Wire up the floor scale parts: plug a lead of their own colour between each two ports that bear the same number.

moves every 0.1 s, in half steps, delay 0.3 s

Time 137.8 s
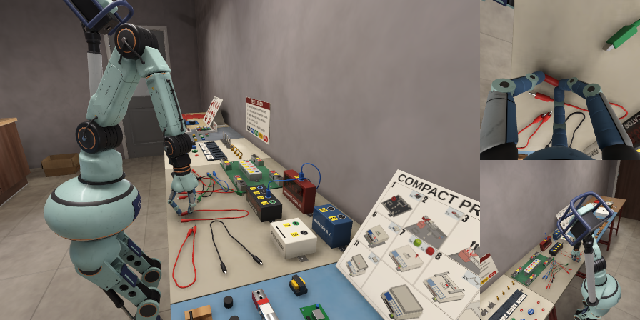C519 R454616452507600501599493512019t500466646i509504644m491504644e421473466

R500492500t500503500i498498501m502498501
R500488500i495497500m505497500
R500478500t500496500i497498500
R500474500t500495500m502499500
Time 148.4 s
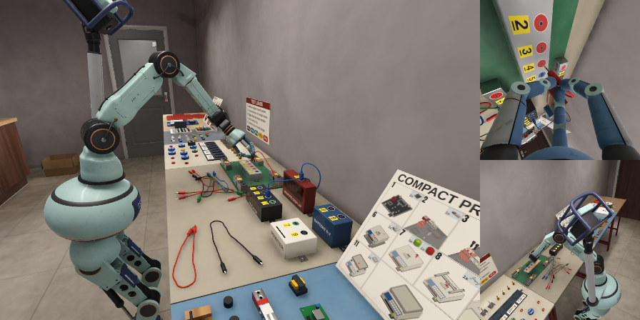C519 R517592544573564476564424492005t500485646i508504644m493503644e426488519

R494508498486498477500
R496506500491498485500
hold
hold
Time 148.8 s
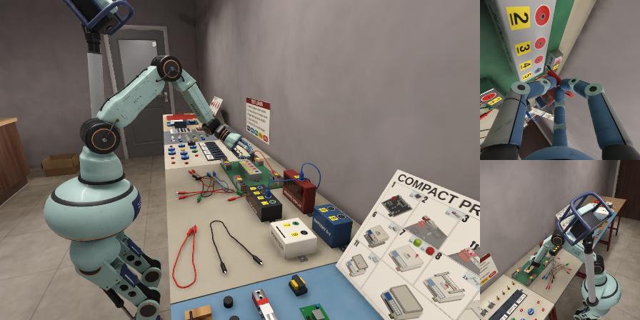C519 R516593543583549472551414501005t500485646i508504644m493503644e427493524

hold
hold
R500512502496500500500
R500522502494500500500
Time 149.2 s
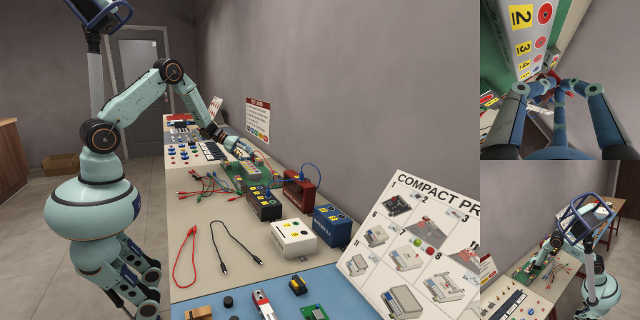C519 R515593543585545471548412503005t500484646i508504644m493503644e428494525

R502520500
R502512498
R502508496
R504508496
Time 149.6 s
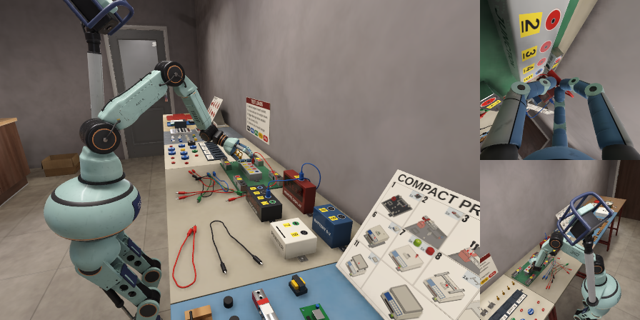C519 R516596543585544470547412506005t500484646i508504644m493503644e429497527

R504508496
R504506496
R502506498
hold
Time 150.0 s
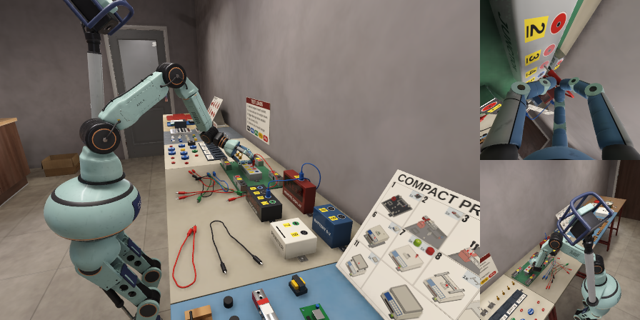C519 R516598542585544470547412506005t500484646i508504644m493503644e430498527

R498504502
R498504502
hold
hold
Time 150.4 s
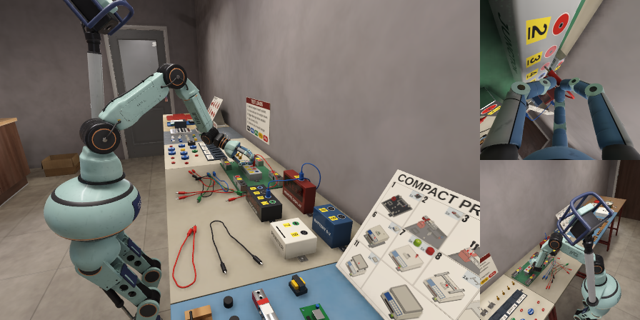C519 R517599542585544470547412506005t500485646i507505644m493504644e430499527

R500502498
hold
hold
hold
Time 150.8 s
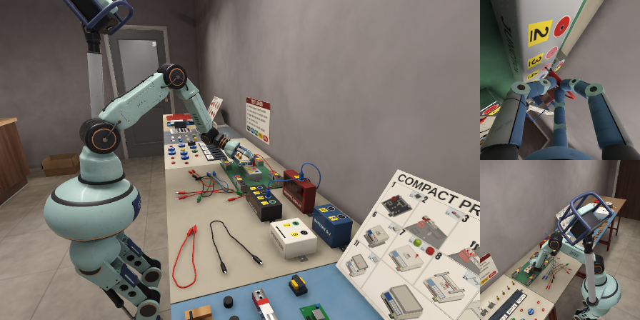C519 R516599542585544470547412506006t500485646i507505644m492504645e430499527

R500498500
R502494500
R504494500500500502500
R506498498
R504502498500500502500
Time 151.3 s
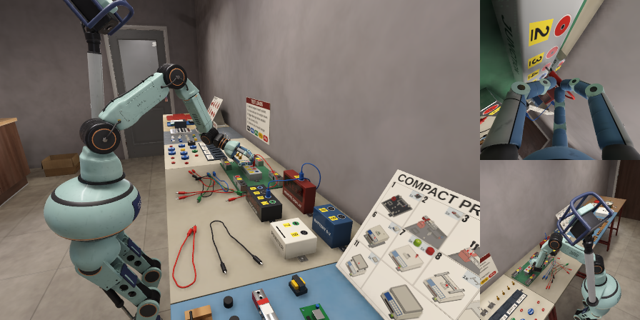C519 R516599542585544470547412506005t500484646i507505644m492504645e430499527

hold
R500506500
R500508500
R500508500
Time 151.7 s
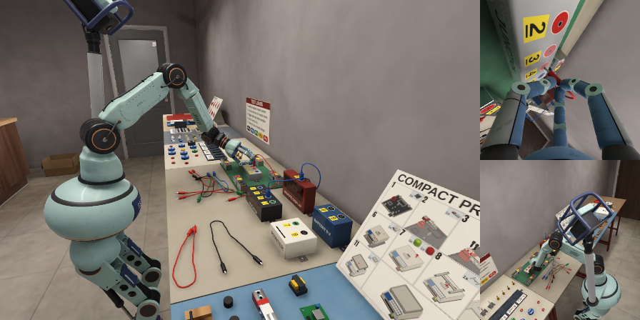C519 R517599542584545470549413506005t500484646i508504644m493503644e431498526

R500506500
R500504500
R500504500
hold
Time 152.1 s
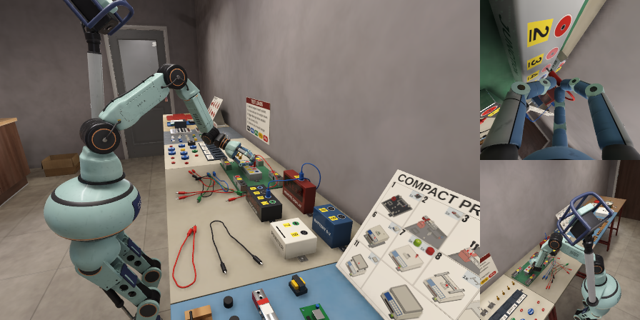C519 R517600542584545470549413506006t500485646i507505644m492504645e431499527

hold
R500502500506502506500
R500500500511502515500
R502500498513502517500
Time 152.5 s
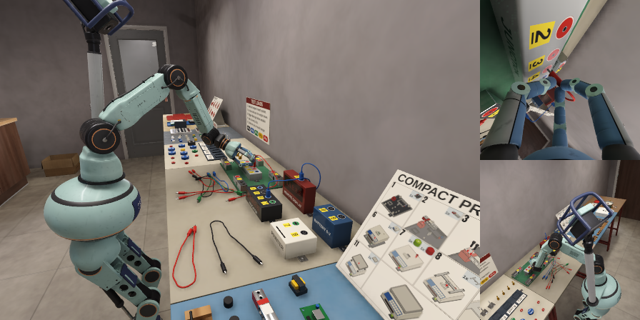C519 R517600542584545470549413506006t500485646i507506644m492504645e431500527

R502500498513502517500
R502500500513502517500
R502500500511502517500
R502500498507502511500
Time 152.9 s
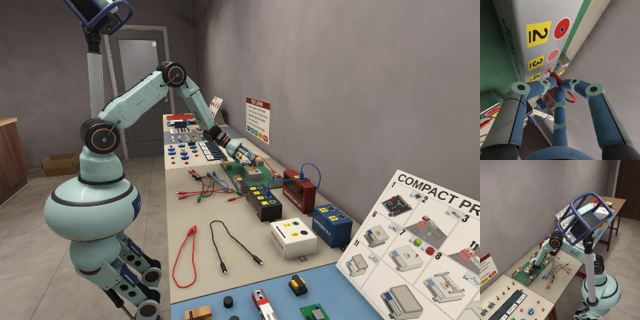C519 R517601542579555473557418498007t500484646i508506645m492504645e430496523

hold
hold
R500502500506500506500
R502502498511500515500
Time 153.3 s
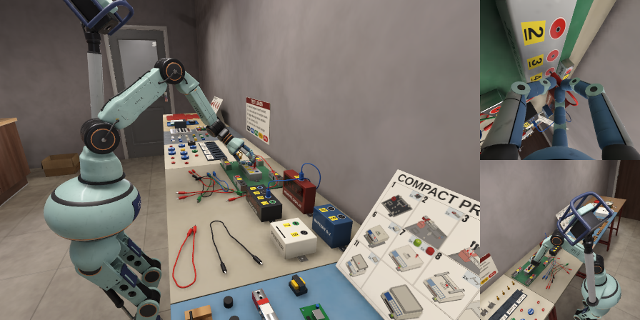C519 R517601542573564476564424492006t500485646i508505645m492504645e430494521

R504502498513500517500
R504502498513500517500
R502504498513502517500
R502506500511502517500
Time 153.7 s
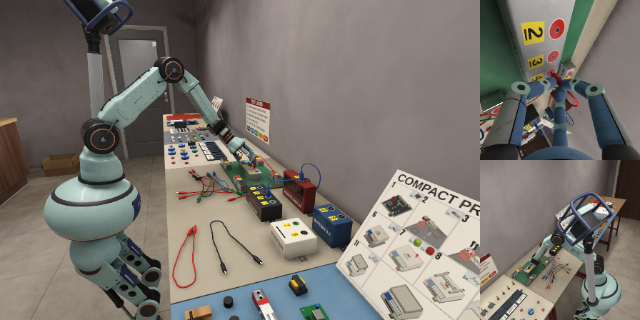C519 R517601542568570480569429488007t500485646i508506645m492505645e430492518

R504506500507500511500
Rm505496497
hold
Ri496499498
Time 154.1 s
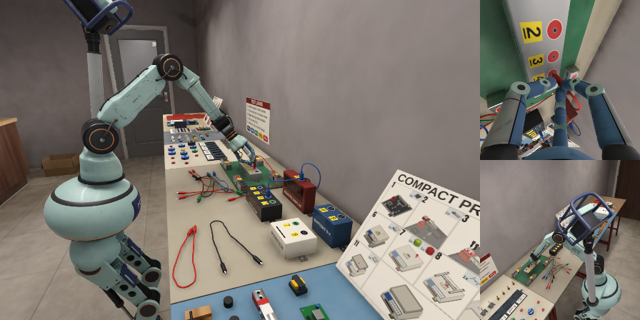C519 R517601542560579485577438482007t500485646i508505645m492506645e431490515

R500508500
R500514500
R500520500
R500526500m505495497
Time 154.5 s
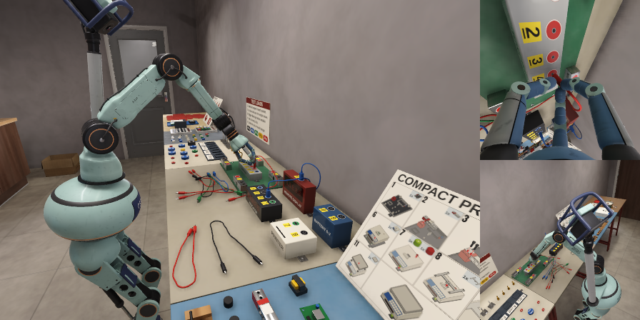C519 R517601542560579486577439481007t500484646i508505644m492506645e431490515

R500530500
R500526500
R500526500
R502526498
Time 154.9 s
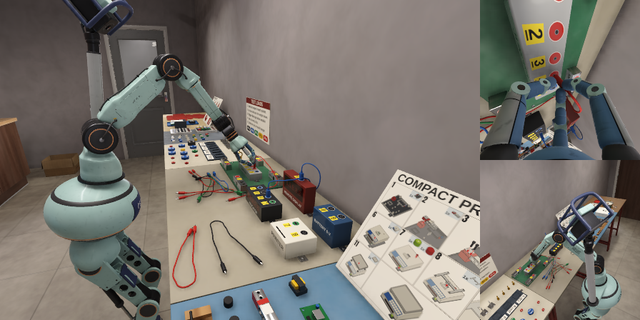C519 R517603542560579486577439481009t500484646i509507645m491507645e431491516

hold
Rt500496503i495500499m507500498
Rt500494504
Rt500486502i509505500m492505500
